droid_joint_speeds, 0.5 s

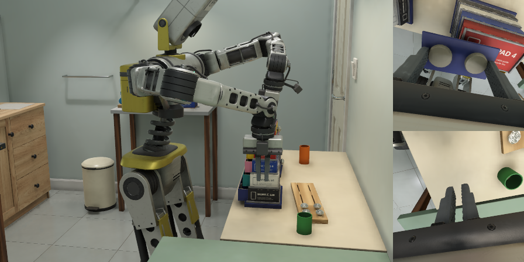R joints 96 48 -110 108 89 -73 -41, 421 -200 144, 0 1 -100, 98 19 0, 11. L joints 108 25 -105 105 113 -82 88, 369 59 248, -15 0 -99, 22 -98 -4, 90. Torso joints 467. Base. Camera 733 -1475 577, -37 90 -22, 93 37 -2

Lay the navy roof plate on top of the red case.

[0.00, 0.00, 0.00, 0.00, 0.00, 0.00, 0.00, 0.90, 0.04, -0.19, -0.04, 0.00, -0.08, 0.09, 0.15, 0.23, -0.001, 0.000, 0.000, 0.000]
